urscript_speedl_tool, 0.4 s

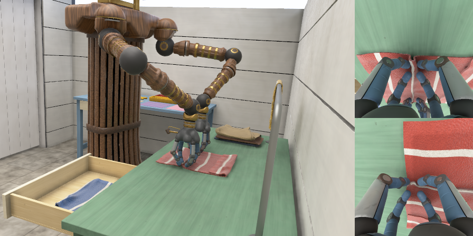R 73 521 1313, -6 99 -16, 90 12 42, 37, tips 0 -29 177, 27 -1 176, -1 28 176, -26 0 177. L 149 521 1525, -6 98 -17, 90 12 42, 30, tips 0 26 177, 25 -1 176, 0 -23 177, -24 0 177. Base. Camera 1343, 2 22 98, 100 -7 0

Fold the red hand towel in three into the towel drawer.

speedl(in_tool([0.003, 0.002, 0.000, 0.00, 0.00, 0.00]), a=5) # right
rq_move(208) # right
set_thumb([0.000, 0.004, 0.000]) # right
set_index([0.000, 0.000, 0.000]) # right
set_middle([0.000, 0.000, 0.000]) # right
set_ring([0.004, 0.000, 0.000]) # right
speedl(in_tool([0.002, 0.002, 0.000, 0.00, 0.00, 0.00]), a=5) # left
rq_move(216) # left
set_thumb([0.000, 0.000, 0.000]) # left
set_index([-0.003, -0.001, 0.000]) # left
set_middle([0.000, 0.003, 0.000]) # left
set_ring([0.000, 0.000, 0.000]) # left
set_base([0.000, 0.000, 0.000])
